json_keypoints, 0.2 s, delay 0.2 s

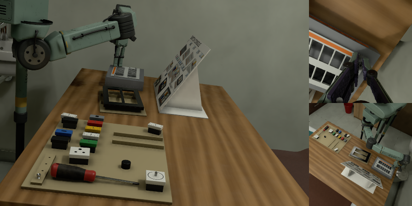R 324 607 67, 0 0 -100, -71 71 0, 7. Base. Camera 939 -1144 454, -21 93 -29, 96 26 14
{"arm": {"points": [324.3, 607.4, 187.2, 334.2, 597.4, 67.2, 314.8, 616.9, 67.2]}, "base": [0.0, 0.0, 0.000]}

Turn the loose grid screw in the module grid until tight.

{"arm": {"points": [323.2, 613.4, 187.1, 322.4, 603.4, 67.1, 324.1, 623.3, 67.1]}, "base": [-0.1, 0.1, 0.000]}
